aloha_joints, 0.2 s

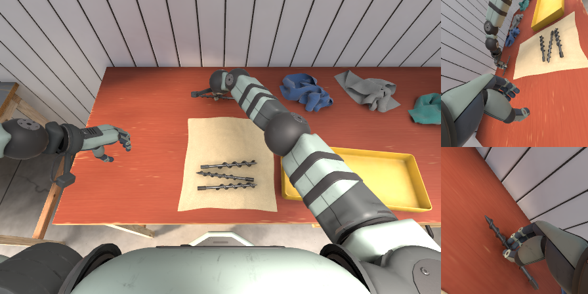R joints 69 -10 115 22 32 38 -97, 682 20 875, 3 1 -100, 100 5 3, 11, tips 13 27 104, 18 52 105, 3 50 105, -10 48 102. L joints 121 92 66 137 58 -3 -88, 362 267 1020, 1 0 -100, -70 71 -1, 35, tips 13 -15 104, 18 -63 106, 3 -63 105, -10 -63 103. Torso joints 800. Base. Head 0 62. Camera 119 3 1514, 47 0 -88, 0 -100 0
[2.108, 1.606, 1.160, 2.398, 1.016, -0.058, -1.529, 0.43, 0.013, -0.015, 0.104, 0.018, -0.063, 0.106, 0.003, -0.063, 0.105, -0.010, -0.063, 0.103, 1.207, -0.174, 1.999, 0.389, 0.552, 0.662, -1.688, 0.14, 0.013, 0.027, 0.104, 0.018, 0.052, 0.105, 0.003, 0.050, 0.105, -0.010, 0.048, 0.102, 0.800, 0.000, 0.000, 0.000, 0.001, 1.082]

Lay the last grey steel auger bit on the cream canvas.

[2.108, 1.606, 1.160, 2.397, 1.016, -0.058, -1.530, 0.43, 0.013, -0.015, 0.104, 0.018, -0.062, 0.106, 0.003, -0.063, 0.106, -0.010, -0.063, 0.103, 1.215, -0.144, 1.997, 0.456, 0.595, 0.692, -1.645, 0.00, 0.012, 0.036, 0.101, 0.018, 0.047, 0.104, 0.004, 0.047, 0.104, -0.011, 0.047, 0.102, 0.800, 0.000, 0.000, 0.000, 0.004, 1.080]
